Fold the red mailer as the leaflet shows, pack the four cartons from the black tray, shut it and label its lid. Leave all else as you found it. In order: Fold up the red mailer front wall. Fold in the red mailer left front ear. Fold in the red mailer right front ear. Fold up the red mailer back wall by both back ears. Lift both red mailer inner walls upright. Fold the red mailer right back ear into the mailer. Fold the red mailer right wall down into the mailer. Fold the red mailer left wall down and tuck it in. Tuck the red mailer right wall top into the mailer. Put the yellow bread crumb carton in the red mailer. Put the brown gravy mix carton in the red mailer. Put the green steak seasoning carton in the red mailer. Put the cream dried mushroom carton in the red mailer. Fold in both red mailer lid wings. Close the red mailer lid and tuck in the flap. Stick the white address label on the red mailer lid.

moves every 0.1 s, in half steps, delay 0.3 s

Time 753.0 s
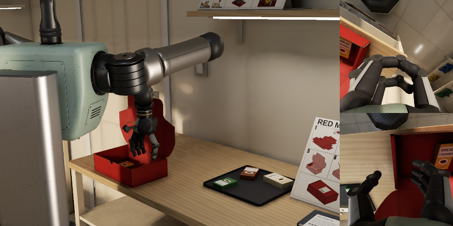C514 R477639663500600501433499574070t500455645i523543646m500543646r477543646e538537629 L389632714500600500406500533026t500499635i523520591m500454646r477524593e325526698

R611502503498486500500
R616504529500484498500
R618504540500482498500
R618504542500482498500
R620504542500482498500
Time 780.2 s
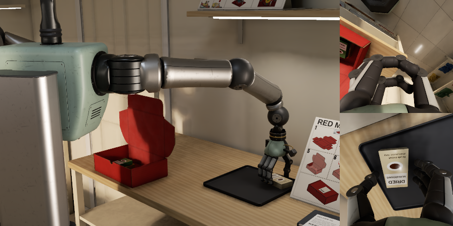C514 R595662655499600500414499449079t500451645i523547646m500547646r477547646e550556605 L389632713500600500406500533026t500499635i523520591m500454646r477524593e325526698

hold
hold
Rt500503500i500498500m500498500r500498500
Rt500506500i500494500m500494500r500494500
Rt500510500i500491500m500491500r500491500
Rt500511500i500489500m500489500r500488500
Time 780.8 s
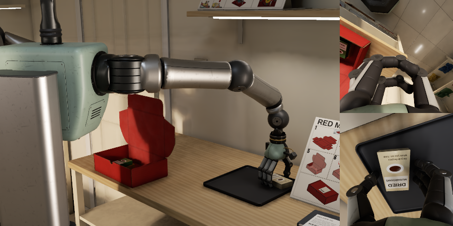C514 R595664655499600500414499449078t500451645i523547646m500547646r477547646e550557605 L389632713500600500406500533026t500499635i523520591m500454646r477524593e325526698

Rt500509500i500489500m500488500r500488500
Rt500509500i500495500m500495500r500495500
Rt500505500i500495500m500495500r500495500
Rt500501500i500499500m500499500r500499500
Rt500504499i500497500m500497500r500498500
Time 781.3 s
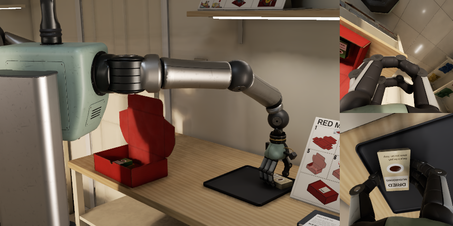C514 R595664655500600500414500449055t500462645i523535647m500535646r477535646e550557605 L389632713500600500406500533026t500499635i523520591m500454646r477524593e325526698

Rt500508499i500496500m500496500r500496500
Rt500509498i500496499
Rt500510498i500495499m500495499r500495499
Ri500494499m500494499r500494499
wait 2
R496462499
R487430498502502498500
R461428497502514500500
R429448493500526500500
R401466493500536500500
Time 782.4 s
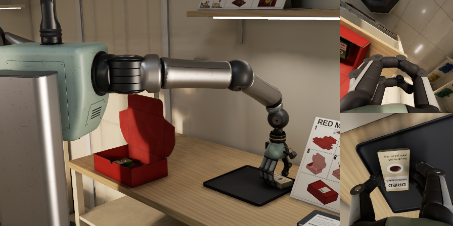C514 R594656655500600500414500449052t500464645i523534646m500534646r477534646e552552601 L389632714500600500406500533026t500499635i523520591m500454646r477524593e325526698

R380480493500544500500
R373484494500546502500e504494467 Le502502502
R368486493498548502500
R370486493498548502500
R372486492500548502500
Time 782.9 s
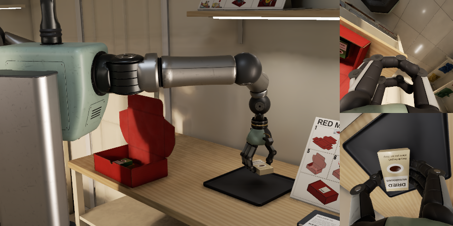C514 R571648653501600500403501477052t500464645i523533646m500534646r477534646e554549586 L389632713500600500406500533026t500499635i523520591m500454646r477524593e325527698

R370484493500548502500
R372484490500548502500e499496527 Le504500501
R372486492500548502500e495492540
R372486492498548502500e495492556 Le504496501
R370486491498548502500e489484571 Le502500500
